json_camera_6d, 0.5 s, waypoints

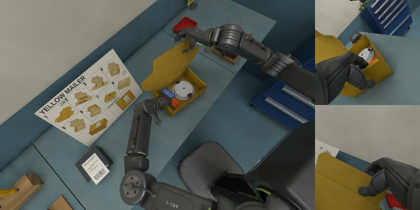R 102 -263 651, -50 26 83, -57 -82 -8, 44, tips 13 11 104, 18 68 105, 3 68 105, -10 69 103, -23 69 92. L 45 9 798, 13 29 95, -73 68 -11, 30, tips 13 -18 104, 18 -61 105, 3 -61 105, -10 -62 102, -23 -63 92. Base. Camera 800, -3 -38 -93
{"right": {"position": [0.102, -0.263, 0.651], "rotation": [-0.653, 0.512, -0.558, -0.569, -0.818, -0.084], "gripper": 0.044, "thumb": [0.013, 0.011, 0.104], "index": [0.018, 0.068, 0.105], "middle": [0.003, 0.068, 0.105], "ring": [-0.010, 0.069, 0.103], "little": [-0.023, 0.069, 0.092]}, "left": {"position": [0.045, 0.009, 0.798], "rotation": [0.673, 0.676, -0.301, -0.728, 0.677, -0.107], "gripper": 0.030, "thumb": [0.013, -0.018, 0.104], "index": [0.018, -0.061, 0.105], "middle": [0.003, -0.061, 0.105], "ring": [-0.010, -0.062, 0.102], "little": [-0.023, -0.063, 0.092]}, "base": [0.000, 0.000, 0.000]}

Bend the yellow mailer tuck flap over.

{"right": {"position": [0.102, -0.263, 0.651], "rotation": [-0.656, 0.510, -0.557, -0.567, -0.820, -0.083], "gripper": 0.034, "thumb": [0.013, 0.016, 0.104], "index": [0.018, 0.063, 0.105], "middle": [0.003, 0.063, 0.105], "ring": [-0.010, 0.064, 0.103], "little": [-0.023, 0.065, 0.092]}, "left": {"position": [0.045, 0.009, 0.798], "rotation": [0.673, 0.676, -0.301, -0.728, 0.677, -0.107], "gripper": 0.021, "thumb": [0.013, -0.023, 0.104], "index": [0.018, -0.057, 0.105], "middle": [0.003, -0.056, 0.105], "ring": [-0.010, -0.056, 0.102], "little": [-0.023, -0.058, 0.092]}, "base": [0.000, 0.000, 0.000]}
